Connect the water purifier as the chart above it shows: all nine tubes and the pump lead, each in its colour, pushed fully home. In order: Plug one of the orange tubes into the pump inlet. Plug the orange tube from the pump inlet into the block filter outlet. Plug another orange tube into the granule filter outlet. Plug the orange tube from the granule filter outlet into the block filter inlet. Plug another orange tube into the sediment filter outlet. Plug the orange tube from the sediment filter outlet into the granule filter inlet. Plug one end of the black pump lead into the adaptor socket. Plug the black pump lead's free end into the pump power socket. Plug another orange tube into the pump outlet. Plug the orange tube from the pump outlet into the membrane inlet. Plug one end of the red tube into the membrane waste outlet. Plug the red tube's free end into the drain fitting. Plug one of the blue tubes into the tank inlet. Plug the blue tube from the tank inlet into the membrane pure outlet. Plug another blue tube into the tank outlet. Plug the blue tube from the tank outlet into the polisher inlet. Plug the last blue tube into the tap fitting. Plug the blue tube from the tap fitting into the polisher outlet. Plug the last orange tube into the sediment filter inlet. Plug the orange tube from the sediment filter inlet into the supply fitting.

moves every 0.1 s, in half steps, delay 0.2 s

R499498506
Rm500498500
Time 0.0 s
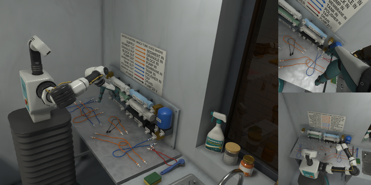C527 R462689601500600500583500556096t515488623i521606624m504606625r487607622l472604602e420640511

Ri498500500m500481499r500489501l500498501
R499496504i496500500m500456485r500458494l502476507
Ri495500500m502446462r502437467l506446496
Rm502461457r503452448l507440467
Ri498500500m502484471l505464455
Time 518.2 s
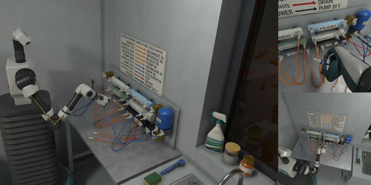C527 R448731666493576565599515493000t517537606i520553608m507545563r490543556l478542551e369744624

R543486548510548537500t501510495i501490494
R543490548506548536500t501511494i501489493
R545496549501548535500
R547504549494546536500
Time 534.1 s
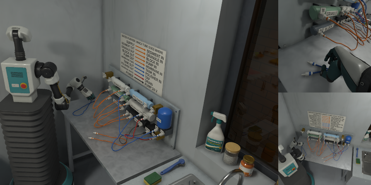C527 R404781772525591535581500442006t517532606i518562608m506543574r490540566l479539560e357754693

R516540522
R510536512
R503526505
R500514500
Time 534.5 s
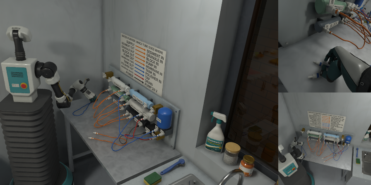C527 R408790777525591534581500441006t517532606i518562608m506543574r490540566l479539560e358753698

hold
hold
Rt499500501
hold
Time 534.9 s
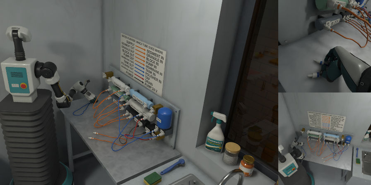C527 R408792777525590535581501441005t518532606i518562608m506543574r490540566l479539560e358753698

hold
R498502500486500507500
R498502502476500515500
R500500502471500518500
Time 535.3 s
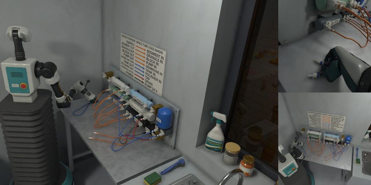C527 R408792777521593530581501441005t518532607i518562608m506543574r490540566l479539560e359752699

R498500500474500517500t499500500
R498502500483500511500
hold
hold
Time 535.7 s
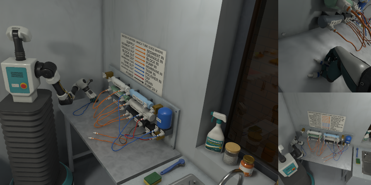C527 R408792777511598517581501441005t517533606i518562608m506543574r490540566l479539560e361749706

hold
R496500499498500500500
Rt501505500i501495500
hold
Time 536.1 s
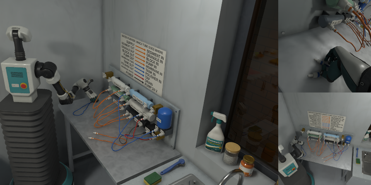C527 R408792777511598516581501441005t517533606i518562608m506543574r490540566l479539560e361749706

Ri501494500
Rt500502500i500494500
Ri500495500
Rt500500498i500497498
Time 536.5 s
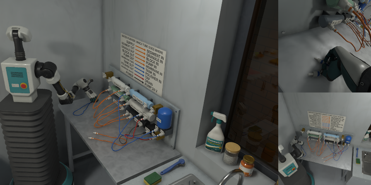C527 R408792777511598516581501441000t518536607i519556609m506543574r490540566l479539560e361749706

Rt501506496i502493495m500500498r500501498l500501498
Rt501510494i502489493m500500497r500500497l501500497
Rt501511495m500500497r500500497l501501497
R498492498m501500497r500500497l501501497
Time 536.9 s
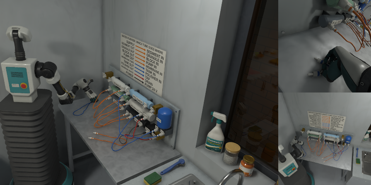C527 R408792777511598516581501441000t518536606i520553608m506543572r490540564l479539558e361749706

R498486498i500490494m501500497r500500497
R498476498m500500497r500500497l500500498
R498470500t501511494m500500497r500500497l500500498
R498468500m500500497l500500498
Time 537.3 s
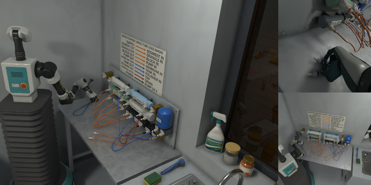C527 R408789777511598516581500441000t517536606i519553608m506543568r490540560l479540554e361749706

R498468500m500500497r500501497l500501498
R498474498m500500497l500501498
R498482500m500501498
Rr499501499l500501499
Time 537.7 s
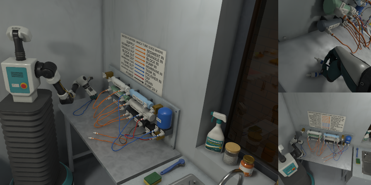C527 R408784777511598516581500441000t517536606i519553608m507543564r490541557l479541552e362748707

R498494500m500501499
Rr500502499
hold
R496494499
R484478497508498500500
R466456495516496500500
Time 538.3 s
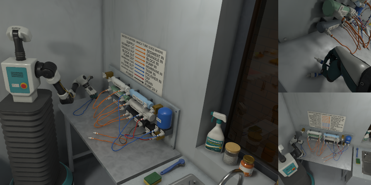C527 R408783777511598516581500441000t517536606i519553608m507545563r490543556l478542551e362748707

R446432492526496502500
R432414491532494505500
R426408490537488510500
R426408490540482513500
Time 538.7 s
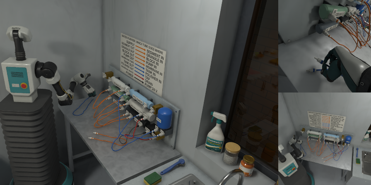C527 R398770777509594533583512445000t517536606i519553608m507545563r490543556l478542551e357752701

R428410491539476517500
R426410492539470519500
R428410492535464518500
R428410492533458515500
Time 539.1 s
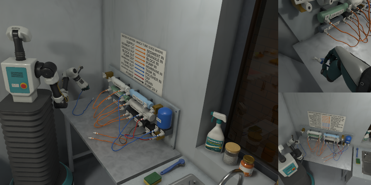C527 R384753776494582556587532463000t517536606i519553608m507545563r490543556l478542551e350754695

R429420497532452513500
R430432501529446508500
R432466510520440502500
R437500519511438496500
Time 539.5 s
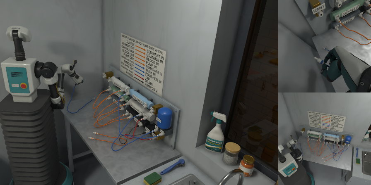C527 R366733775461563567588546508000t517536606i519553608m507545563r490543556l478542551e347755694

R444508523510436492500
R454500523513438486500
R464480523518440483500
R470462526525442481500
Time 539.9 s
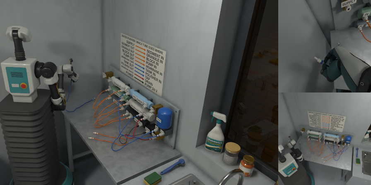C527 R354733778440561552580541545000t517536606i519553608m507545563r490543556l478542551e355755689

R469436530531448482500
R464416533534450485500
R456402531537454492500
R451398526537460498500
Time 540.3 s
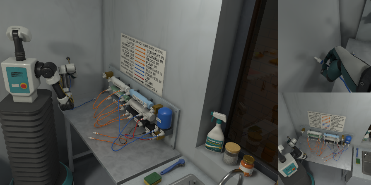C527 R347723783430561537558519579000t517536606i519553608m507545563r490543556l478542551e371750694

R445396519538466504500
R440396513537468508500
R438398505534470512500
R435398498534470514500i502491494
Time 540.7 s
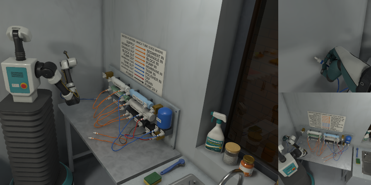C527 R337702787421553531533494594000t517536606i519553608m507545563r490543556l478542551e375745705

R424398500533470515500t501513494
R416400502533468515500t501514494i502492494
R408400500533466517500t501515493
R479500514498500498500t501516493i502492493 B500500500
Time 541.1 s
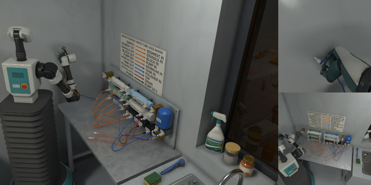C527 R328680783411537527517472595000t518534607i519549608m507545563r490543556l478542551e368743714

Rt501517492
hold
hold
hold
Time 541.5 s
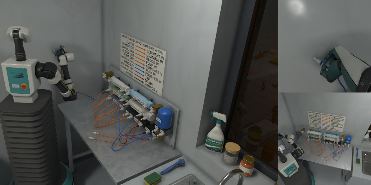C527 R325676781410533529518467593000t518533608i520548608m507545563r490543556l478542551e369743713

R489510520
hold
hold
hold
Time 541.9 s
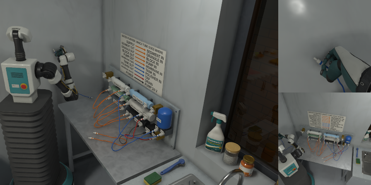C527 R325676781410534528517467593000t518533608i520548608m507545563r490543556l478542551e371743713

Ri502492492
hold
hold
hold
